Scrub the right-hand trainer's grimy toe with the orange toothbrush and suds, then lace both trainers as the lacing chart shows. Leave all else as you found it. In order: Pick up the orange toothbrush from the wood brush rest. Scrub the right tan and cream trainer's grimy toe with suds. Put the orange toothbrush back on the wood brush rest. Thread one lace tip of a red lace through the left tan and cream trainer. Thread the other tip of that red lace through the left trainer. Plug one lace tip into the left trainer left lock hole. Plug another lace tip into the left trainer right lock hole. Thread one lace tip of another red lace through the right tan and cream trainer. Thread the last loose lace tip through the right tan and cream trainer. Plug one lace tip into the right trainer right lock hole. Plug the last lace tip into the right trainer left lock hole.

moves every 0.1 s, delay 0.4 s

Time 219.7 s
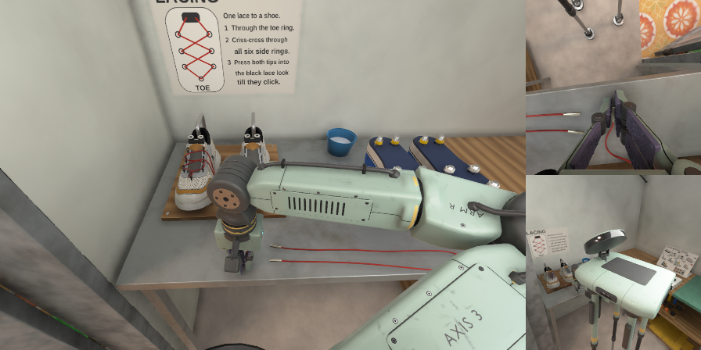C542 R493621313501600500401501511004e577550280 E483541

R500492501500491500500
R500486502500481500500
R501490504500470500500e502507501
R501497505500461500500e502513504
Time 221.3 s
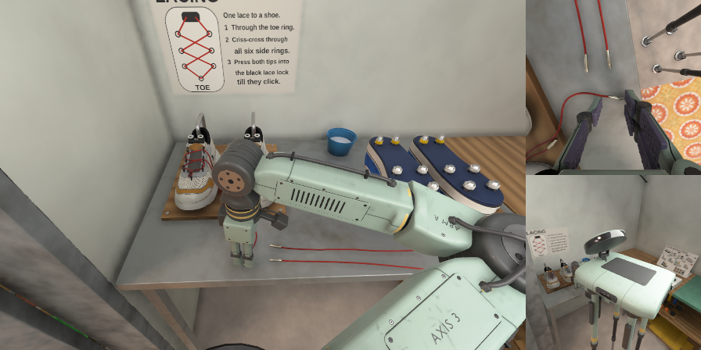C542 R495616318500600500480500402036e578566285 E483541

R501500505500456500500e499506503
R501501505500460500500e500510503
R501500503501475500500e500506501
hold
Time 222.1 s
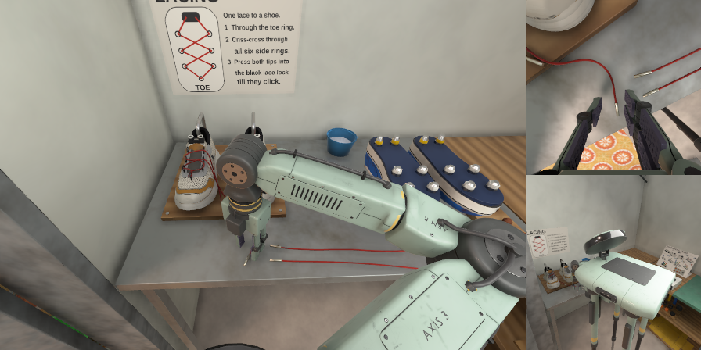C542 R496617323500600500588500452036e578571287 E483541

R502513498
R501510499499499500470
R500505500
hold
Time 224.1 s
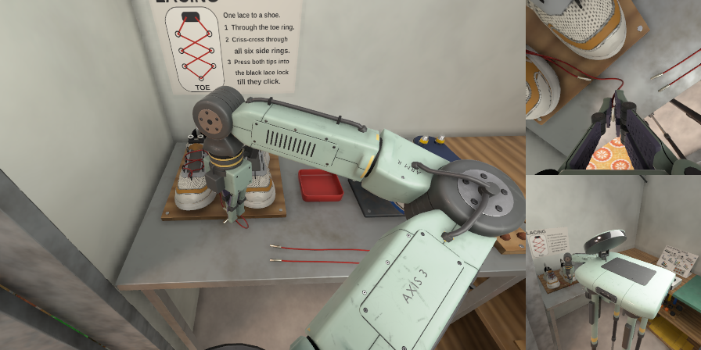C542 R487602336500600499578499438005e565553299 E483541

R481483549517531493500
R483487548521532493500
R482491545525530492500e461495517
R479500532524522492500e465503517
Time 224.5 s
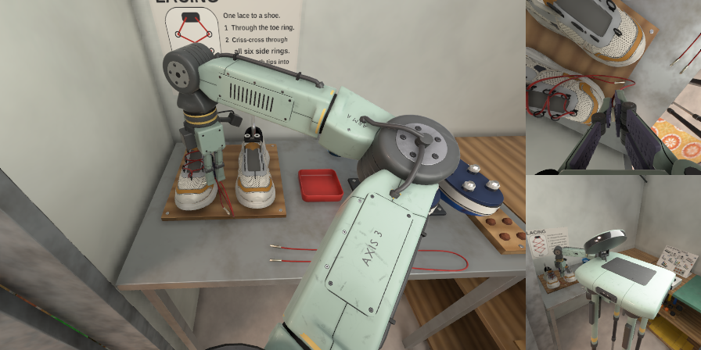C542 R473588355503600502550501413005e549544311 E483541

R477510519520513493500e469501512
R485514510512506495500
R496514507505502498500
R502510504
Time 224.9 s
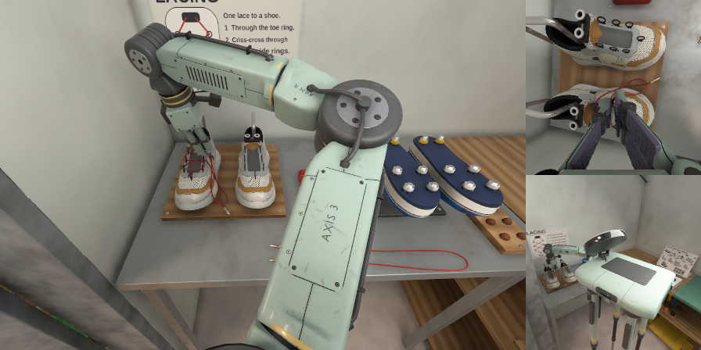C542 R465582375519595525509523403005e532537317 E483541

hold
hold
hold
R497501501
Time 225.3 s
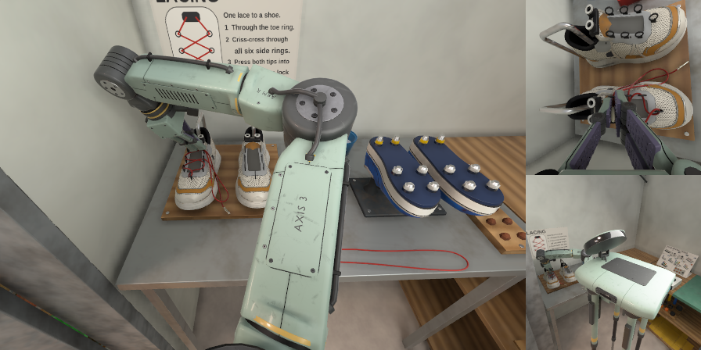C542 R459586381530587539499541409005e523538321 E483541

R494501501501500500500
R493501501
R493501501500500500510
R496501501500500500504
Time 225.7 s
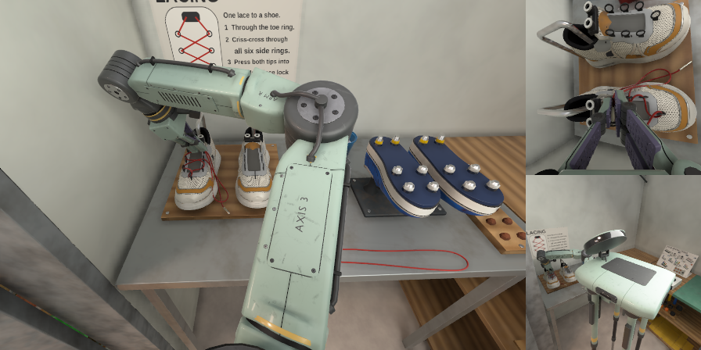C542 R459587381529587539499541409005e524538321 E483541

R498500499501501501540
R497493496504507505539
R494487493507515510500
R493490494512524517500e507495496
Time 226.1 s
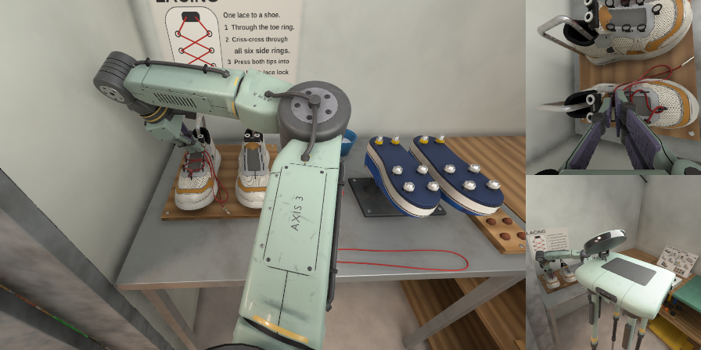C542 R457588382530587540499542409005e521539322 E483541

R494497496515532524500e513499496
R495501498515535527500e514505498
R496502499515536529500e516508498
R495501498514535530500e514509499
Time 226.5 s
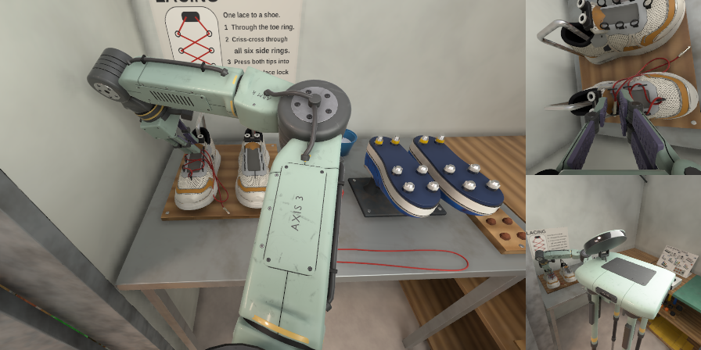C542 R455585380527587541487546412024e522538321 E483541

R496501498512536531500e515511499
R495501498510535531500e514512500
R496501498509533530500e513513500
R497500499506520519500
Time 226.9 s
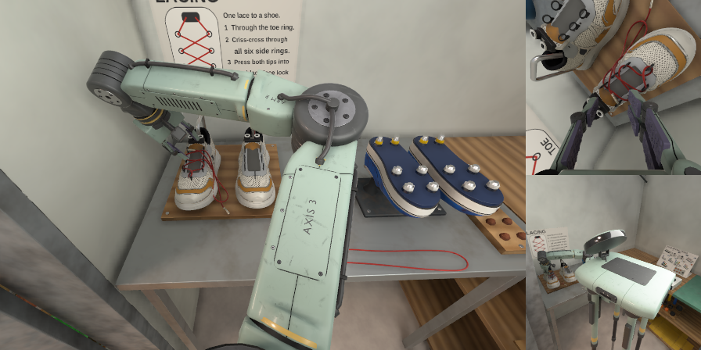C542 R452585379517585550431547444048e527539320 E483541

R499501500502507507500
hold
hold
hold
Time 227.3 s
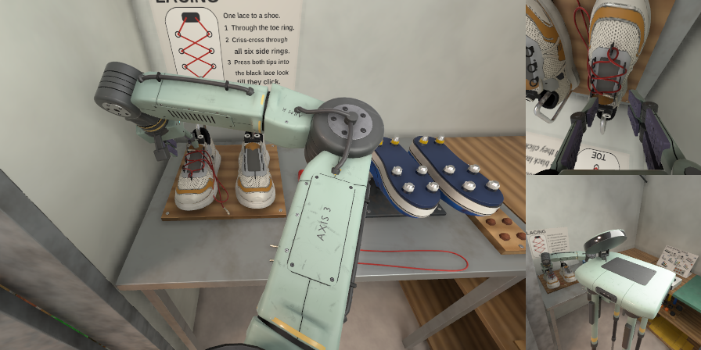C542 R450585378507582558401512495048e533544320 E483541

R502506503
R503512507
R502513508
R501510507
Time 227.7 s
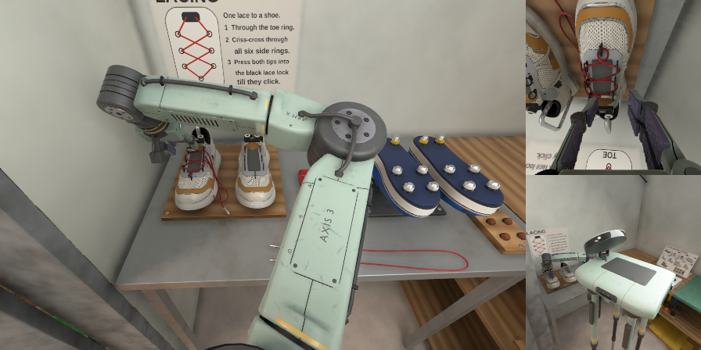C542 R450585378505581559400506501048e534545320 E483541

R497505503501501499500
R494502501501502498500
R492502502
R492501501499499500500
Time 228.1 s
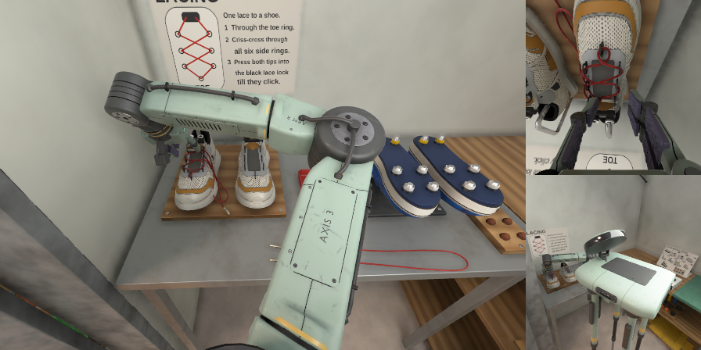C542 R451588380505581559400506501048e534548321 E483541

R491500500499496505500
R491499499500494508500e512506497
R497492494500496505500
R500484489499497498471
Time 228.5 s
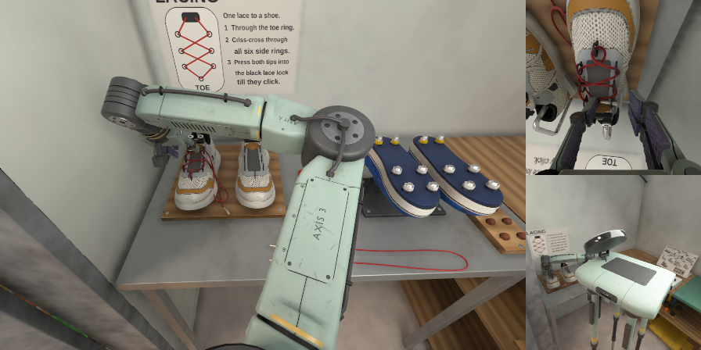C542 R450590381508580559400508503049e531548322 E483541

R500487492496487487500
R498494498493474478500
R497499503491468475500e484489502
R496500504490466475500
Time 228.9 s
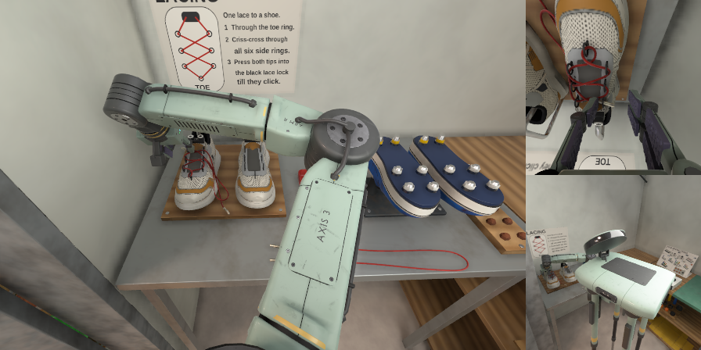C542 R446588380500581559400501498048e533548321 E483541

R497500503490465476500
R497500503489464477500e483495504
R497499504488464478500
R496499503489467481500
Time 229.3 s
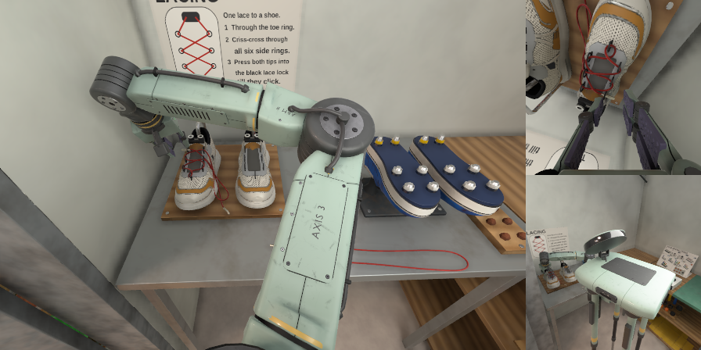C542 R446585379505585552410526466028e529544321 E483541

R497500501493479488500
R499501501497491495500
R501500500
hold
